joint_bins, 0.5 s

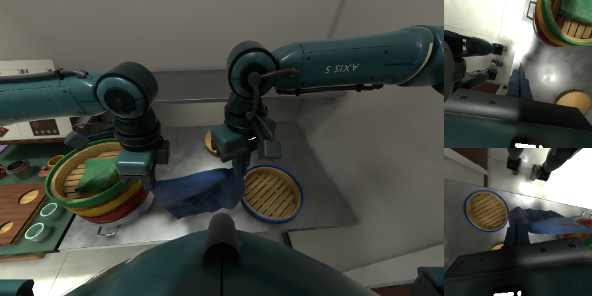R joints 107 24 -94 116 -70 86 -118, 325 -40 315, -8 -1 -100, -48 88 3, 2. L joints 95 42 -85 130 103 -103 3, 306 158 297, -8 16 -98, 99 9 -7, 2. Torso joints 479. Base. Head 0 46. Camera 110 0 609, 70 0 -72, 0 -100 0

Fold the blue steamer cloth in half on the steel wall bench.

124 127 125 137 124 123 133 2 143 123 112 132 140 131 133 0 128 128 128 128 128 128
